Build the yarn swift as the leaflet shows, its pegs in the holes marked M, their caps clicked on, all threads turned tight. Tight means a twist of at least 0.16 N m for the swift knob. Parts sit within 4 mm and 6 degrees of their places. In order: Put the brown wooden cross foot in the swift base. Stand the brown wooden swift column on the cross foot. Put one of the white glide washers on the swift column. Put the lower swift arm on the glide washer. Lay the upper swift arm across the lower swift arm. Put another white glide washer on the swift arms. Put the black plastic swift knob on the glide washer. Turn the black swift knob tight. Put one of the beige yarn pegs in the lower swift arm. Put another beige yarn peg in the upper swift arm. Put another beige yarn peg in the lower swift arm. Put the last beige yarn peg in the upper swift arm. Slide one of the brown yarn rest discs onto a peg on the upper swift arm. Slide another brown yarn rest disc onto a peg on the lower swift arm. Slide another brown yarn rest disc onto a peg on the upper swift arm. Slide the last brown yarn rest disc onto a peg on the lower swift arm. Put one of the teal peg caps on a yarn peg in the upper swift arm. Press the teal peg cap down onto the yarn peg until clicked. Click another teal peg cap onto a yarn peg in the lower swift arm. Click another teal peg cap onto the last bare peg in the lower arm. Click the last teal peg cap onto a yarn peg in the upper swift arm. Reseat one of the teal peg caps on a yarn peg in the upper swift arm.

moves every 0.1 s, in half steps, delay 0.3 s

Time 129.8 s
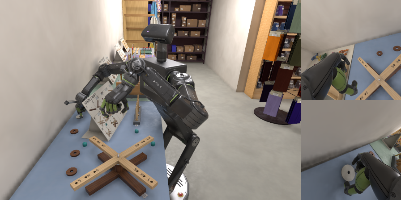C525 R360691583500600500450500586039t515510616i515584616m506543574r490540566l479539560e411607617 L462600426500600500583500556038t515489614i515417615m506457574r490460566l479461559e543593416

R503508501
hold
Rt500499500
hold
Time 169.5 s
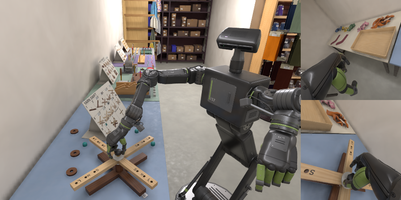C525 R462659433500600500416501446023t517520624i515575625m506543574r490540566l479539559e498587522 L571601341500600501556500583038t515489614i515417615m506457574r490460566l479461559e652590363

R471498533502498499500t498497500i499496500
R478498541
R492498543500498500500i498490499
R477498514i499489499
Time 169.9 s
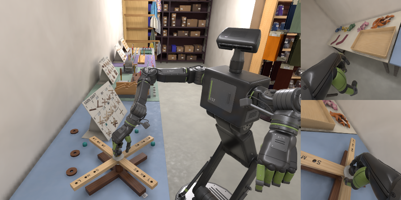C525 R464658439500600499418500443028t516520624i516581626m506543574r490540566l479539559e497587527 L571601341500600500556500583038t515489614i515417615m506457574r490460566l479461559e652590363

R449498475500498500500i500489499
R459498461500498500500i501497500
R499500473500496500500i501502500
R523498481
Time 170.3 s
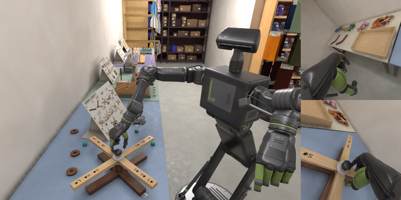C525 R458659443500600499418500442025t515519624i514573625m506543574r490540566l479539559e497588527 L571600342500600500557500582038t515489614i515417615m506457574r490460566l479461559e652590363

R528498478498498501500t505504500i500503500
R521498469498496501500
R512498462t509508500
R503500472t508511500
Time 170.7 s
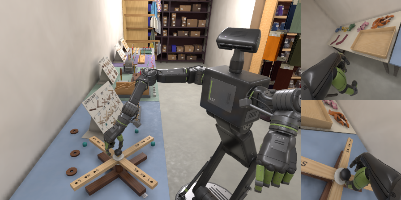C525 R457659438501600500420501441029t509514624i515574625m506543574r490540566l479539559e497588523 L571601341500600500557500582038t515489614i515417615m506457574r490460566l479461559e652590363

R498500488t505512500
Rt501508499
R500496506
Rt498503500
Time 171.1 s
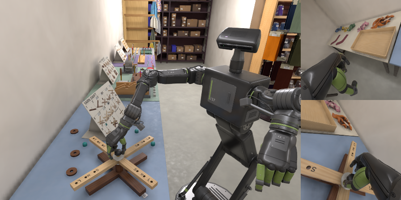C525 R459659431500600500421500439026t518518624i515575625m506543574r490540566l479539559e498589518 L571601341500600501556500583038t515489614i515417615m506457574r490460566l479461559e652590363

Rt497501500
R510496511t495500500e500490506
R537496534501498502500t494499500
R551494550t494497500
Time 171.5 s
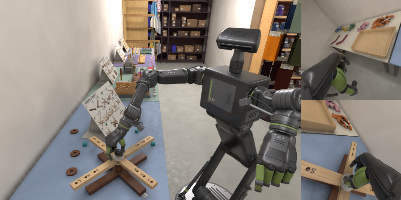C525 R459659431500600500421500439021t520523624i515575625m506543574r490540566l479539559e498589518 L571600341500600500556500583038t515489614i515417615m506457574r490460566l479461559e652590363

R524498540t498496500
R489498523t500496500
R473500526502500499500i499493500
R474500534502500499500
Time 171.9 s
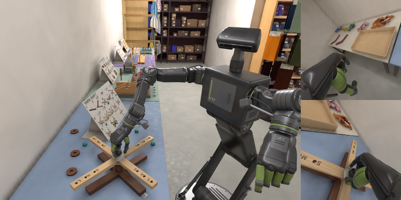C525 R466658438499600499421499438024t514522624i515580626m506543574r490540566l479539559e497586526 L571601341500600500557500582038t515489614i515417615m506457574r490460566l479461559e652590363

R485500541i499490499
R487500530500500500500i499488499
R465498491500498500500i500488499
R453498461i500492499
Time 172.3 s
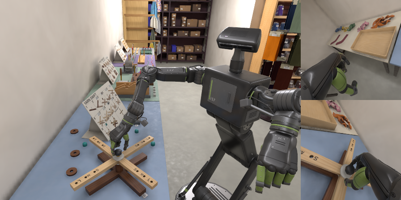C525 R461658442499600500422499438028t515519624i515581626m506543574r490540566l479539559e497586531 L571601341500600501556500583038t515489614i515417615m506457574r490460566l479461559e652590363

R481498462500498500500i500501500
R514500480i500504500
R528498482t503502500i501505500
R527498474498498501500t506503501
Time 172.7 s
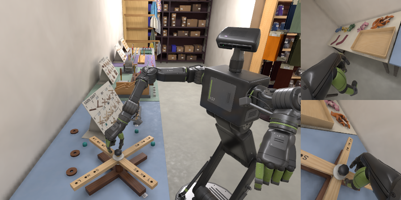C525 R454658440500600500422500437023t514518624i515569625m506543574r490540566l479539559e497587525 L571600342500600500556500583038t515489614i515417615m506457574r490460566l479461559e652590363

R520498466t508505501
R520498472t509509500
R539500510t508512500i499500501
R550500540500498500500t504511499
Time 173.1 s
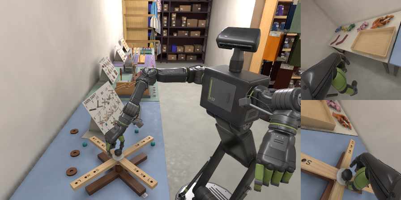C525 R459658436499600500423500436033t510511624i516574625m506543574r490540566l479539559e498587521 L571600342500600500557500582038t515489614i515417615m506457574r490460566l479461559e652590363

R521498542t499501500
R486496528t497498500
R471498527500500500500t497496500i500496499
R472500535i499494499
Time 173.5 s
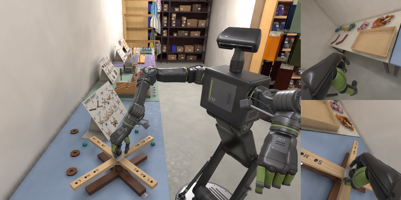C525 R466659437499600500424499435023t519523624i515577626m506543574r490540566l479539559e497586527 L571601341500600501556499583038t515489614i515417615m506457574r490460566l479461559e652590363

R485500541500500500500i499491499
R487498530i499490499
R465498491t499500500i500489499
R452498459500498500500i501492499
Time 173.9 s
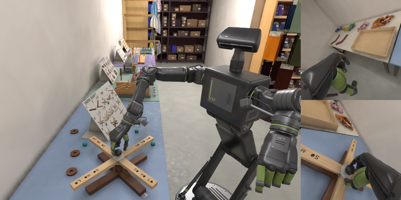C525 R461659442499600500424499435028t516519624i515581626m506543574r490540566l479539559e497586532 L571601341500600501556500583038t515489614i515417615m506457574r490460566l479461559e652590363

R481498462i501500500
R514500480i500503500
R528496484
R530498475498498501500t506503500
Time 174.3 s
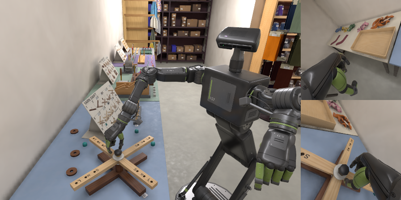C525 R454659439500600500425500434024t514518624i515571625m506543574r490540566l479539559e497588525 L571600342500600500556500583038t515489614i515417615m506457574r490460566l479461559e652590363

R520498466t509505500
R519498475t509508500e504496475
R540498512500498500500t508512500
R548498543t504510499
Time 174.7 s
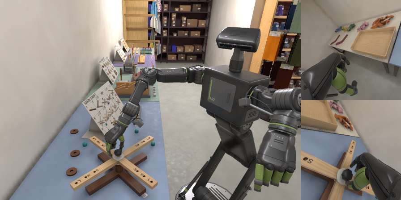C525 R459659436499600500426500433032t510512624i515574625m506543574r490540566l479539559e498588522 L571600342500600500557500582038t515489614i515417615m506457574r490460566l479461559e652590363

R519498542t499502500
R486498526t497498500
R471500527t496496500
R472500535502500499500i499495500
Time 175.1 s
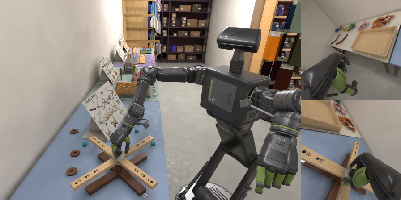C525 R466659437499600500427499432023t519522624i515576625m506543574r490540566l479539559e497585527 L571601341500600501556499583038t515489614i515417615m506457574r490460566l479461559e652590363

R483500542i499492500
R483500531500500500500i500490500
R465500491i500489499
R454498459500498500500i501492499
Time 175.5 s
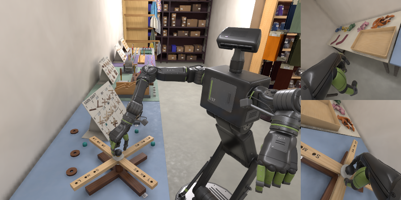C525 R461659442499600500427500431029t515519624i515582626m506543574r490540566l479539559e497585531 L571601341500600501556500583038t515489614i515417615m506457574r490460566l479461559e652590363

R483498462i500500499
R516498480i500503500
R530498483i500504501
R530498477498498501500t506503501
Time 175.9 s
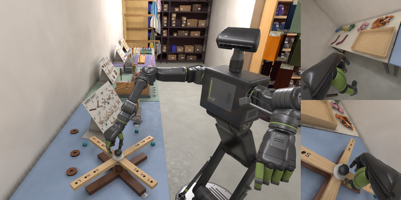C525 R454659439500600500428500431024t514518624i515571625m506543574r490540566l479539559e497587525 L571600342500600500556500583038t515489614i515417615m506457574r490460566l479461559e652590363

R522498467t508506501
R512498466t509509501
R503498478t508512500
Rt504512499
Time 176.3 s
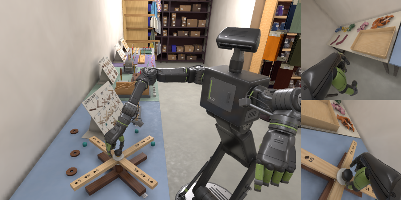C525 R459659436499600500428500430032t510512624i515575626m506543574r490540566l479539559e498587522 L571600342500600500557500582038t515489614i515417615m506457574r490460566l479461559e652590363

Rt501509499
R501498508t498505499
R512498515t496499500
R536498543499500498500t495497500
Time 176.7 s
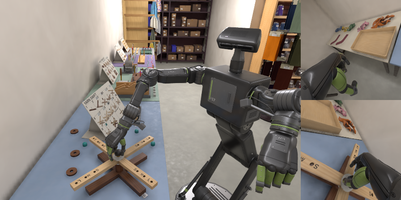C525 R460659431499600500428500430023t520521625i515575626m506543574r490540566l479539559e498587519 L571601341500600501556500583038t515489614i515417615m506457574r490460566l479461559e652590363

R545498558t495494501
R517498543t497496500e497488535
R485498524
R470500525t500499500i499492499
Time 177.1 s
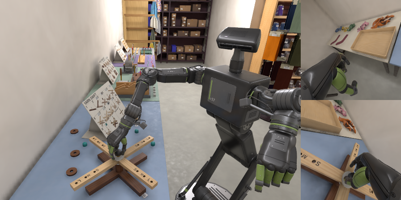C525 R464659437500600500428500430022t516522624i515575626m506543574r490540566l479539559e497586527 L571601341500600501557500583038t515489614i515417615m506457574r490460566l479461559e652590363

R471500533i498490499
R482500540i498488498
R486498528i499487498
R468498488i501489499
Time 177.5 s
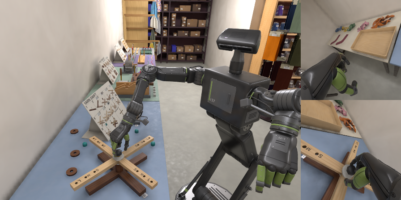C525 R462659441500600500429500430029t515519624i516582626m506543574r490540566l479539559e497585530 L571601341500600501556500583038t515489614i515417615m506457574r490460566l479461559e651591363

R457498455i501497500
R483500462i500503501
R514498480i500505501
R531498485
